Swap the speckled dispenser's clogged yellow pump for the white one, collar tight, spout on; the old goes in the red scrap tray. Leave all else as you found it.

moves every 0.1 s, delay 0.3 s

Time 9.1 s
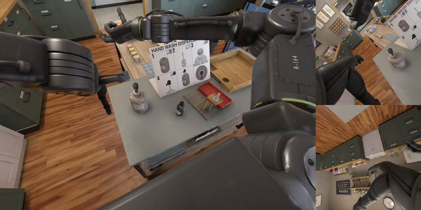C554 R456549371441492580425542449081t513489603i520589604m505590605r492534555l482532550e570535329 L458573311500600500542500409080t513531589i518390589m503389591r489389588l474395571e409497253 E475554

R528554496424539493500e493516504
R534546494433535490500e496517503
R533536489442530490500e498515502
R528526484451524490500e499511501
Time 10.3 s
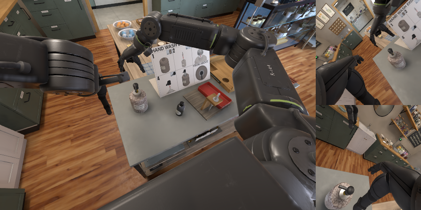C554 R471585359500600500401500512081t513489603i520589604m505590605r492534555l482532550e564546332 L458574311500600500542500409080t513531589i518390589m503389591r489389588l474395571e409497253 E475554

hold
R499501498t500504501i500493501m500496500 L499501500501500499500t500499501i500500501r500502502l500501501
R500506498t500510501i500487501m500490500 L499504503502499496500t500494504i500503502m500502501
R500514498t500511501i500486501m500488500 L498510506504499493500t500498501i500501500m500501500
R499525498501500501500t500513500i500488500m500488500 L496517512508498488500t500494505i500504503m500503502
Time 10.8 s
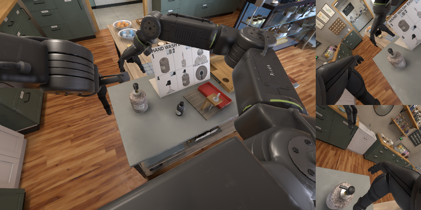C554 R471585359500600500401500512081t513489603i520589604m505590605r492534555l482532550e564546332 L458574311500600500542500409080t513531589i518390589m503389591r489389588l474395571e409497253 E475554

R499531497t500512500i500489500m500488500 L495523516510497483500t500489507i500506504m500504502
R499530498t500512500i500491500m500488500 L494527518512497480500t500486509i500508505m500505503
R500524498t500506500i500496500m500495500 L494529519513497479500t500505497i500498499m500499501
R500514498t500505500i500497500m500495500 L494530519513497478500m500498500
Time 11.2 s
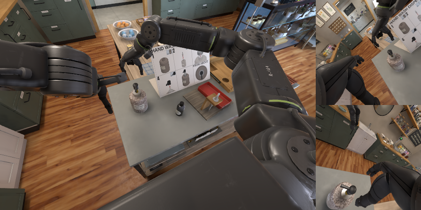C554 R471590359500600500401500512059t513503605i520572606m505576605r492534555l482532550e564549333 L457577314509599505544501410080t513527593i518393592m503391592r489391589l475398574e404502254 E475554

Rt500502500m500498500 L495530519514496478500m500497499e470551504
Rt501514498i500492499m500492498r500500499l500501498 L495530520514496478500e472555502
Rt500502500i500499500m500498500r500499500l500501500 L495531520514496478500e474559500
Ri500501500r500500501 L495531520514496478500l500498498
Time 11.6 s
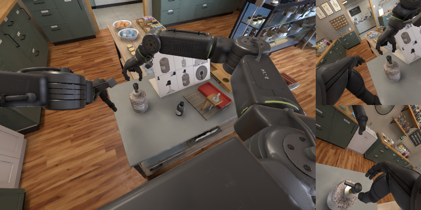C554 R471597359500600500401500512042t513512605i520566606m505567605r492534555l482532550e564552332 L456586321531593519547502412080t513527593i518393592m503392593r489391589l475398574e395516256 E475554

Rr500500501 L495531520513496478500
L495531520513496478500e480578490
L495532520514496478500e485582486
Re498497501 L494532520514496478500e492589481
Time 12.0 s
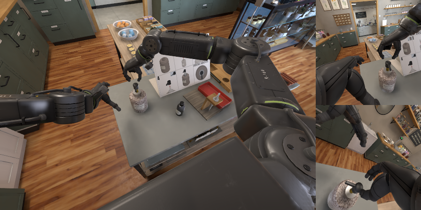C554 R471597359499600501401499512036t513515604i520564605m505564605r492534556l482533550e564552332 L456596330553577535552503414080t513529591i518392592m503391593r489391589l475397572e387535256 E475554

L494533521514496478500e499589478
L494532521514496478500e508591474
L495533521514496479500e518590474
L497534521513496480500e529589474
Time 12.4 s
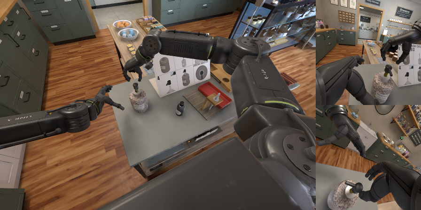C554 R471597359499600501401499512038t513514605i520564605m505564605r492534556l482533550e565551332 L455604337566560545555502416080t513530591i518392592m503391593r489391589l475396571e384561251 E475554

L501537520511496483500e540585478
L509540521508496487500e549576486
L516539520e552563493
L518533516e547547498
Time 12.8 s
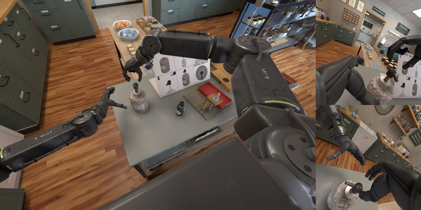C554 R471597359499600501401499512038t513514605i520564605m505564605r492534556l482533550e565551332 L455614344576536554557501418080t513530591i518392592m503391593r489391589l475396571e391588244 E475554

L515524511501498498500e537532500
L509514506
hold
hold
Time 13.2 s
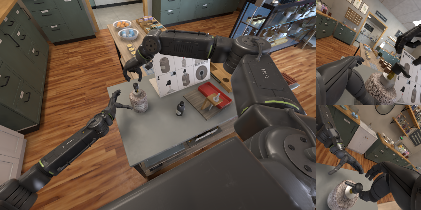C554 R471597359499600501401499512038t513514605i520564605m505564605r492534556l482533550e564551332 L460625351578527557559500419080t513530591i518392592m503391593r489391589l475396571e405605242 E475554

hold
hold
hold
hold
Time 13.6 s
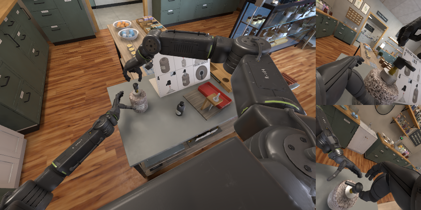C554 R471597359499600501401499512038t513514605i520564605m505564605r492534556l482533550e564551332 L461628352577526558560500420080t513530591i518392592m503391593r489391589l475396571e408607242 E475554

R500499498 L500498498
hold
hold
R500499498
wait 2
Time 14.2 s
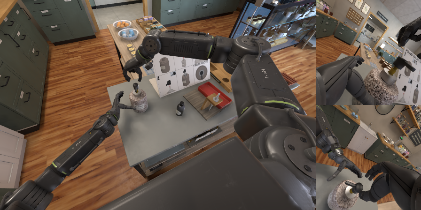C554 R471597358499600501401499512038t513514605i520564605m505564605r492534556l482533550e564551332 L461628352577526558560500420080t513530591i518392592m503391593r489391589l475396571e407607242 E475554

R500502498t500503500i500499500m500499500 L503500501t500496503i500505504m500505504r500504504l501504504
R501506498t500508499i500496499m500497499r500500499l501500499 L507501503t500498501i500502501m500501500r500506505l502505505
R501513498t500504500i500498500m500498500l501499500 L513503507t500494504i500504502m500502501l501504505
R502519498t500499500m500499500 L518505511t500497502i500504503m500504503
R501521498 L520505512t500493505r500506504l500503503
R501521498500501500500t500501500i500498500m500498500 L519505512t500491506i500505504m500506505r500508505l501506505
R500516498t500509500i500492500m500492500 L514503509t500491506i500509506m500510507r500512507l501510508
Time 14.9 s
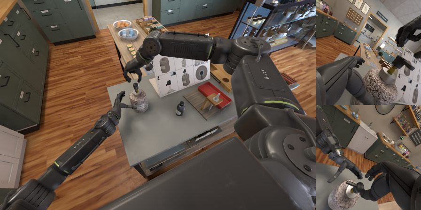C554 R471600358500600500401500512030t513519604i520562605m505562605r492534555l482533550e565553332 L464628354577526558560500420080t513526594i518396594m503393594r489397594l476400576e411608244 E475554

R500511498t500507500m500493500 L510502506t500493504i500512507m500512507r500512505l500510508
R500506498500500500500t500505499i500497499m500497499l500500499 Lt500499501i500512506m500513505r500507503l500509506
R500503499t501510497i499496498m500496498r500500498l500500498 Lt500504497i500502501m500500499r500501501l500502501
Rt502516495i499494498m500494497 Lt501499499i500499499m500497498
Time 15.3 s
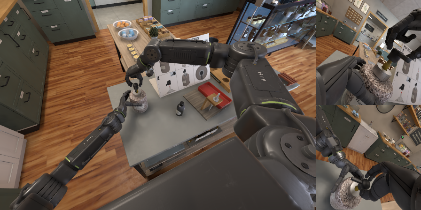C554 R471606358500600500401500513024t513521604i520558605m505558605r492534555l483532550e564556332 L469630357577526558560500420080t513518599i517403600m503402601r489406600l477408583e416610248 E475554

Rr500500497l501500498 Li500498498
R500499499t501510497l501500498 Lt500494502i500502501m500502501r500502500l499498499
Rt500507498i500496499m500496499r500500498
Rr500500498l500500498
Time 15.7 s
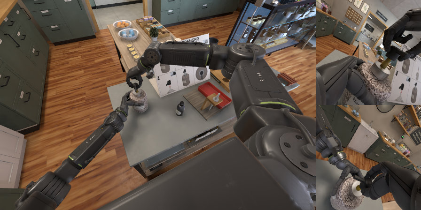C554 R471608358500600500401500513018t513525603i520556604m505556604r492534553l482533548e564556332 L470630358577526558560500420080t513520598i518408602m503406602r489409602l477415587e417610248 E475554

Rr500500498l500500498
Rt500508498m500495499r500500498 Li500503501
hold
R500498499500501500500r500501498l500501498 Lt500498501
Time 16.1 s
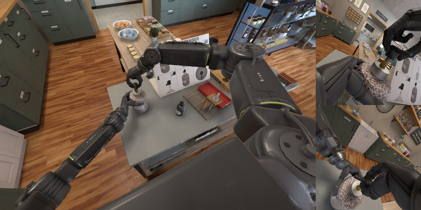C554 R471608358500600500401500513018t513525603i520555605m505556604r492533551l483533546e564556332 L470630358577526558560500420080t513516599i518409603m503409603r489411602l476414587e417610248 E475554

R500494499500504500500 Li500502500
R501488499500509500500
R503479499500515500500
R513477500500519500500i499496499r499501499l500501499 Lr500502501
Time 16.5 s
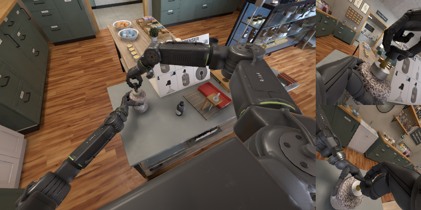C554 R471607358500600500401500513018t513525604i520555605m505556605r492534549l482533544e564556332 L470630358577526558560500420080t513517599i518409603m503409604r489411602l476413587e417610248 E475554

R527480502500522500500t500510497i499495499m500494498
R541491504500523500500t500512497i499494499m499493498e535490488
R551503505500524500500t500513496m499492497r500501499l500501500 Lr500501500
R553518505500524500500t501513496
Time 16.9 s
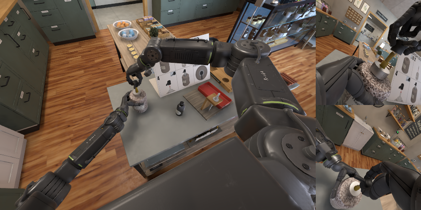C554 R473602359500600500404500529018t513525604i520555605m505556605r492535548l482534543e569552331 L470630358577526558560500420080t513517599i518409602m503409604r489411602l476413587e417610248 E475554

R548533505500524500500t501514496i499493498m500492497
R539547504500523500500r500501500
R531556503500523499500t500511497i499495499m500493498 Lt500497501i500502501r500502501
R523562501500524499500t500509498i499496499m500494498 Lt500496501i500503501
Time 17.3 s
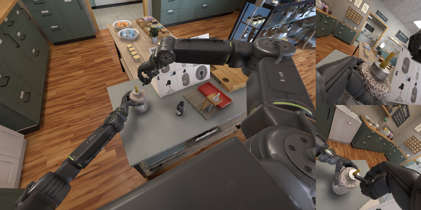C554 R489603361499600500416499554017t513525604i520555605m505556605r492536547l482535543e582552326 L470630358577526558560500420080t513517599i518409602m503409604r489411602l476413587e416610248 E475554

R516565500500524500500t500511497i499495499m500493498
R511566500500524500500t501513496i499494498m500492497e489530501 Lr500501500
R507566500500523500500t501514495e484532502 Lt499497501i500503501m500501500
R504560499501520500500i499494498e483530502 Lt499496502i500504501r500502500
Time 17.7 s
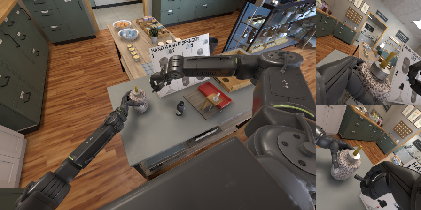C554 R499621362500600500433500574018t513525604i520555605m505556605r492536547l482535543e585560323 L470630358577526558560500420080t514515600i518409602m503409604r489411602l476413587e416610249 E475554

R502550498501515500500t501514496 Lt499495503i500504502
R500537498501509500500 Lt499493503i500505502m500502501r500503501
R499523499 Lt500491503
R499513499t500507498i500497499m500496499 Lt501490503i499506502
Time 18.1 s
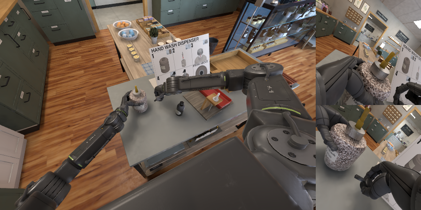C554 R501642362500600500453500588017t513525604i520554605m505556605r492536547l482535543e580570324 L470630358577526558560500420080t513516599i518410603m503409603r489411602l476413587e417610248 E475554

R500507499500501500500t500500499i500500501m500499500 Li499507502m500503500
Rt500499500i500501500m500501500 Li499508502
Rt500499500i500502500m500502500
Rt500499500i500502500m500502500
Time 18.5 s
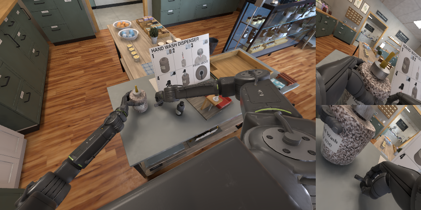C554 R502650362500600500458500591018t513525604i520554605m505556605r492536547l482535543e578573324 L470630358577526558560500420080t513513601i518409603m503409604r489411602l476413587e417610249 E475554

Rt500498500i500503500m500503500
Rt500494500i500505500m500505500r500498502l500498502
Ri500505500m500504500r500499503l500499502
Rr500498506l501498505
